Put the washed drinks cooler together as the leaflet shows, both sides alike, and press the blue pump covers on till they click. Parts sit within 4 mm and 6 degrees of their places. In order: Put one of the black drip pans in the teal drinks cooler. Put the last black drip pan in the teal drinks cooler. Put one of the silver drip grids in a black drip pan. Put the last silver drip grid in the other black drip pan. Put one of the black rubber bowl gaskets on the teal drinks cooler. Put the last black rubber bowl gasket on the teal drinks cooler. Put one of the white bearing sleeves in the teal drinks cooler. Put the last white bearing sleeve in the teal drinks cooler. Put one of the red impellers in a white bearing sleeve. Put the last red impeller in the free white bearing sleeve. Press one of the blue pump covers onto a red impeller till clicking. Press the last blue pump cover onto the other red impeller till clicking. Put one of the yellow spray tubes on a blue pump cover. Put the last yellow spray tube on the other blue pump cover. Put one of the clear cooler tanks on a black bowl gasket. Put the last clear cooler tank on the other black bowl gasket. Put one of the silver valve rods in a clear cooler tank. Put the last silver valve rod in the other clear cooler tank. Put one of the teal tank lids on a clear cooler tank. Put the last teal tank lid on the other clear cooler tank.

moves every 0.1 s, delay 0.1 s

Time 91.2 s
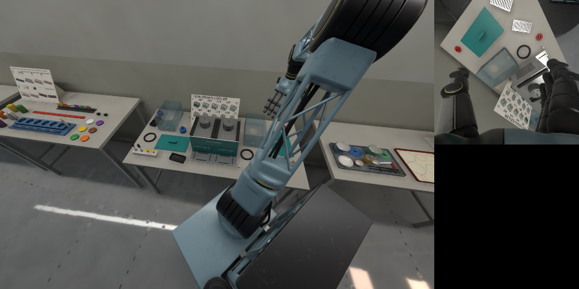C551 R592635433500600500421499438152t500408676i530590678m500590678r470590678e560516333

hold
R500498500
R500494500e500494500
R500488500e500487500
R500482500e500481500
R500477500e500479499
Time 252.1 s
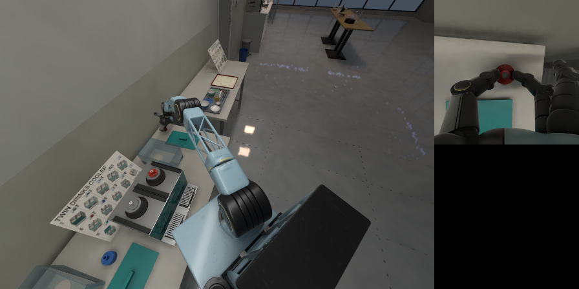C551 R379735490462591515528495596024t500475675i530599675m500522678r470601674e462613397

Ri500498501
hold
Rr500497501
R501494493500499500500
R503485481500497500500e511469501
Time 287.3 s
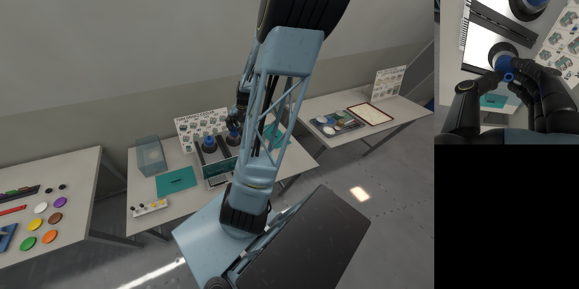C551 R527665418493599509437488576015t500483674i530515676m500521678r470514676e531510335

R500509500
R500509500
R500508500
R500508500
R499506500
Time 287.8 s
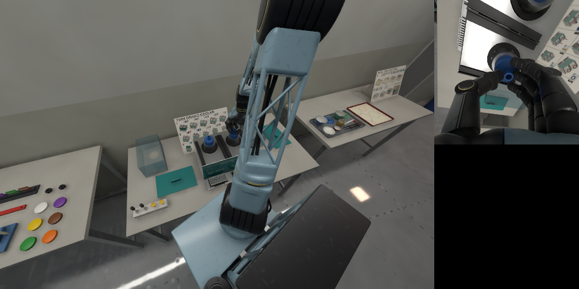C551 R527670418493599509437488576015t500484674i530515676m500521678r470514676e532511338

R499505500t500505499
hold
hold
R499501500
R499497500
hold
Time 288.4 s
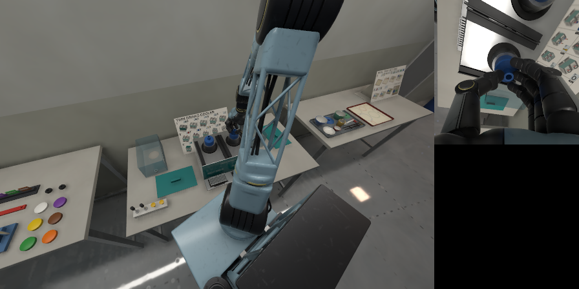C551 R527670417493599509436489576015t500483674i530515676m500521678r470514676e531511337

hold
Ri500499500r500499500
hold
Rt500505498m500491497
Rt500502499i500501500m500497499r500501500
Rt500499500m500501500
Ri500502500r500502500
Rt500499500i500502500m500501500r500502500
Rt500499500i500502500m500501500r500502500
Rt500497500i500504500m500503500r500504500
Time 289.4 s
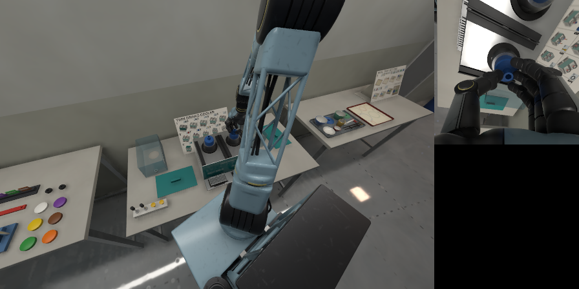C551 R527669418493599509436488576019t500481675i530516676m500523678r470515676e532511337

Rt500491500i500508501m500506500r500509501
Rt500491501i500508502m500505500r500509502
Ri500506502m500502500r500508502
Rt500496501i500504501
Rr500503500
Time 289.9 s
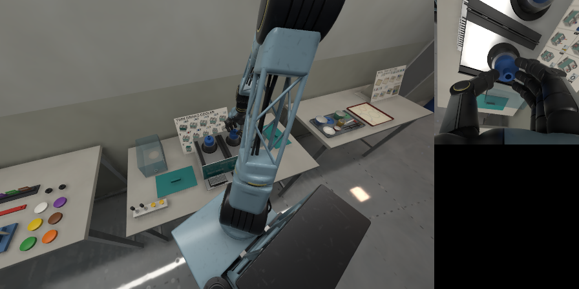C551 R527669418493599509437488576032t500473675i530525678m500528679r470525678e532511337

R500498500
R500492500t500499500r500501500
R500486500
R500485500
R500487500
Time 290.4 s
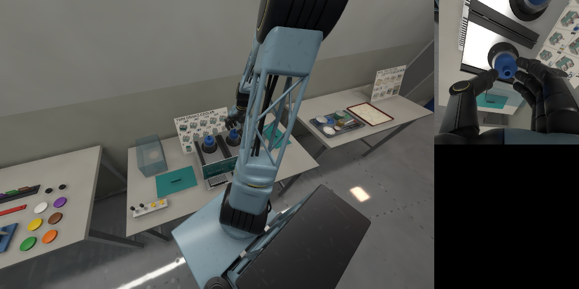C551 R527664418493599509436488576033t500471676i530526678m500528679r470527678e531509334

hold
R500497500
hold
R500500500
Rt500499500i500501501r500501500
Rt500491503i500515504m500508502r500513503
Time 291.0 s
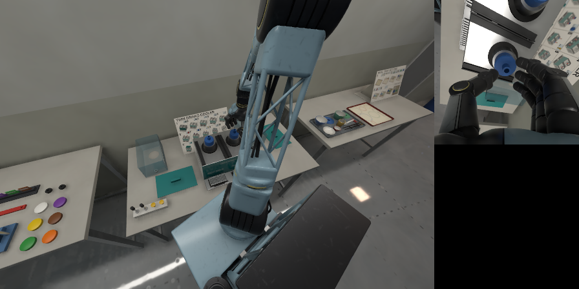C551 R527663418493599509437488576034t500471676i530526678m500528679r470527678e530509332

Rt500470507i500542504m500529505r500545504
Rt500450504i500574493m500547503r500577491
Rt500446497i500578479m500548498r500574482
Rt500463494i500556475m500537494r500548481
Rt500480495m500520495r500521487
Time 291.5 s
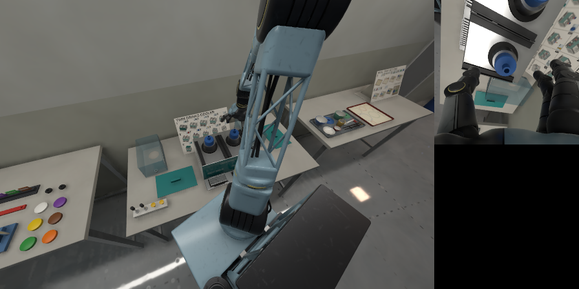C551 R527663418493599509437488576131t500422681i530606671m500576682r470605671e530509332

Rt500489496i500512490r500514489
hold
R498500499t500499499i500503498m500499500
R486501492500501500500t500504500m500495500
R472503485t500508500m500491500
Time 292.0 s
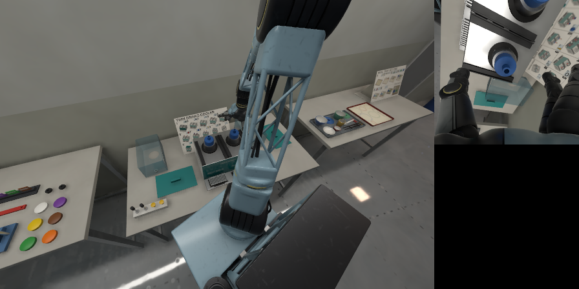C551 R526663417493599509437488577152t500409676i530625656m500589678r470624657e530509332

R458505477500502499500t500510500m500490500
R450506472500503499500t500510499m500490499
R447506469499502500500t500509499m500490499e482495489
R447507468499502500500t500507499m500490499e484496492
R448510468499503500500t500506500m500489500e482498494
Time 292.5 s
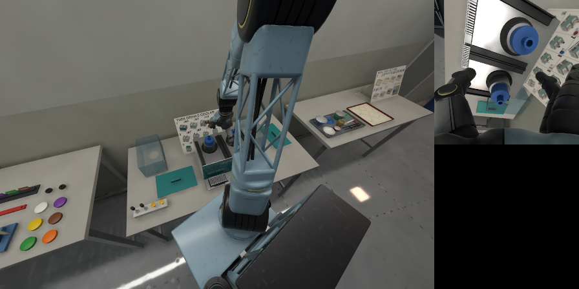C551 R502666403494599509440490579126t500423676i530625657m500572678r470624657e521506327

R449512467499503500500t500506500m500489500
R453514467499503500500t500507500m500489501
R457515468499503501500t500508500m500489501
R461516470499502501500t500509500m500488500
R464515472499502500500t500509500m500489500
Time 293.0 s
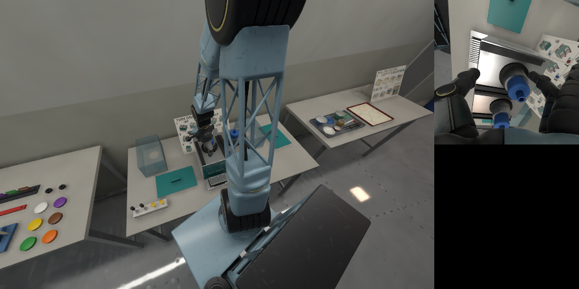C551 R476673386495600508445491583101t500432676i530625657m500556678r470624657e510506325

R466515472499503500500t500509500m500489495
R468515473499503501500t500509500m500489490
R469516472499503500500t500509500m500489486e479506506
R468517472499503500500t500509500m500490487e479507509
R464520468499503500500t500509498m500491491e475509512
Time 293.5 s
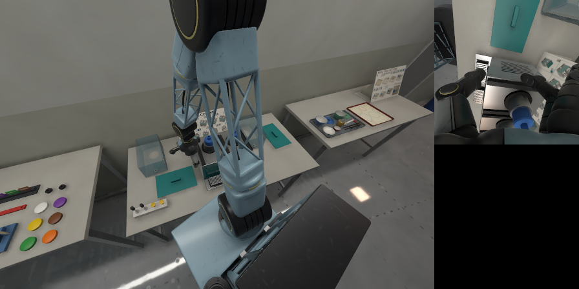C551 R458681371497600507449492586070t500444676i530625657m500537666r470624657e497508327

R461522465499503500500t500510494m500497496e470512512
R459523463499503500500t500511489m500498499e466514511
R458523463499504501500t500511485m500498500e464516509
R458523463499504501500t500510487e461517508
R459523463499504500500t500508493e461519508
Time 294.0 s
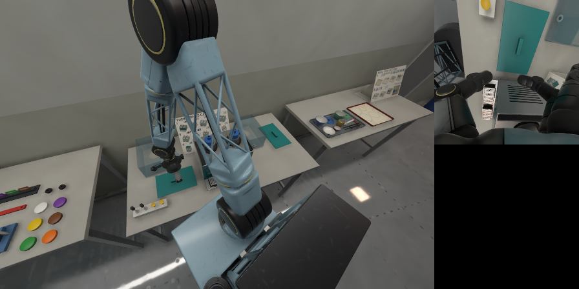C551 R437694352498600506455494589046t500461664i530625657m500531660r470624657e480515332

R460522464499504500500t500501503i500498502m500492497r500498502e463520507
R461521466499504501500t500495504i500499500m500499500r500501500e463520501
R461521466499504501500t500498498m500501500e459520492
R461522464499504500500t500503496i500501499e456521485
R462527466499503500500e453524481
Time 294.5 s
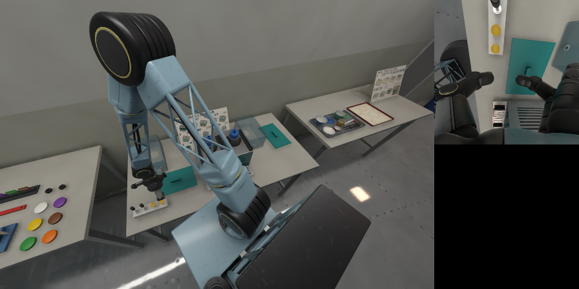C551 R415706333499600505462495592042t500463660i530620661m500528660r470624657e458526333

R464533469499503501500
R473534476499502501500t500503499
R484530486t500502500i500504497r500502498
R493520495500501501500
R498508499i500502498
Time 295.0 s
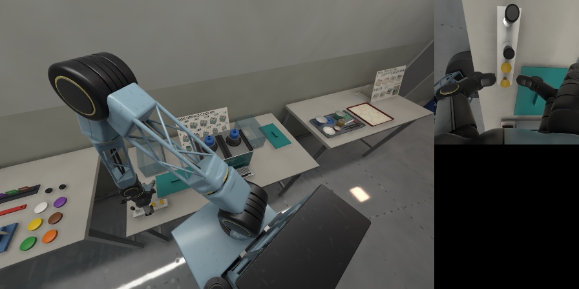C551 R401722320500600503466497594038t500468658i530623658m500529660r470623659e434541324

R500501500
hold
hold
hold
hold
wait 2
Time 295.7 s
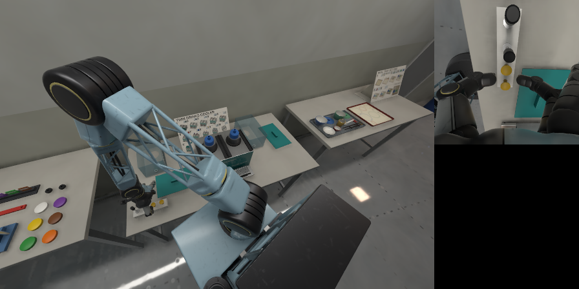C551 R400723320499600503466496594038t500468658i530625657m500529660r470623659e432542322

hold
R501510501
R501520501
R501525501
R501524502500500500500
R501521501
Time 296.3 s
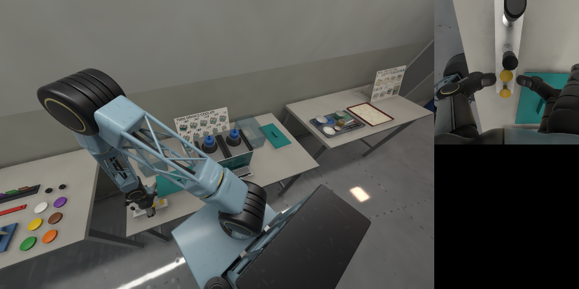C551 R401733321499600503466497594038t500468658i530625657m500529660r470623659e424550319

R501516500
R500508499
R500502501
hold
hold
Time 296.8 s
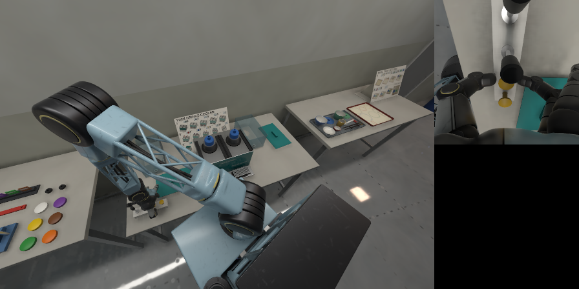C551 R401738321499600503466497594038t500468658i530625657m500529660r470623659e420554317

Rt500502500m500499500r500502498
Rt500505500m500495500
R500501500
Rt500504500m500495500
Rt500503500m500495500
Rm500495500
Rt500503500m500495500
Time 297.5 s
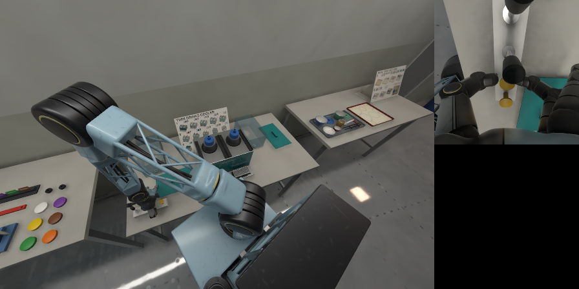C551 R401738321499600503466497594028t500472658i530625657m500523660r470622660e420554317

Rt500504500m500495500
Rm500495500
Rt500504500m500495500
Rt500504500m500495500
Rt500504500m500501500
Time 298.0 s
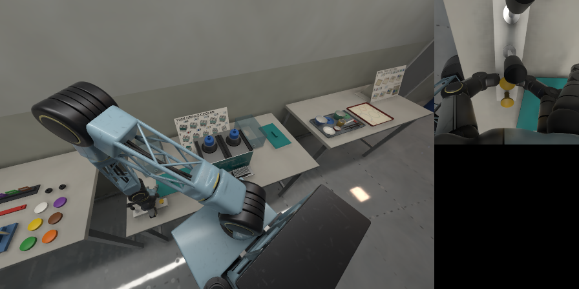C551 R401738321499600503466497594018t500476657i530625657m500517660r470622660e420554317

Rt500504501
Rt500504501
Rt500504500
Rt500504500
Rt500504500
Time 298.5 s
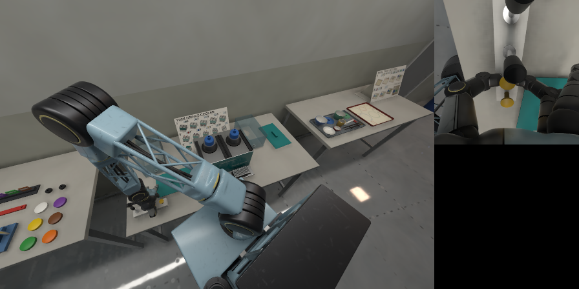C551 R401738321499600503466497594013t500482658i530625657m500518660r470622660e420554317

hold
Rt500503501
Rt500498500m500499499
Rt500500499i500497502m500496498r500501499
Rt500501499i500493506m500493497r500498502
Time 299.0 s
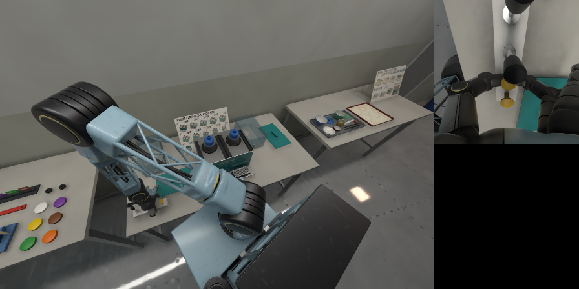C551 R401738321499600503466497594010t500485657i530625657m500518660r470622660e420554317

Rt500503499i500493506m500492497r500493505
Rt500503499i500492506r500492507
R500499500i500492506m500495498r500492506
R500497500t500501499i500492506m500498499
R500489500t500501500i500492505
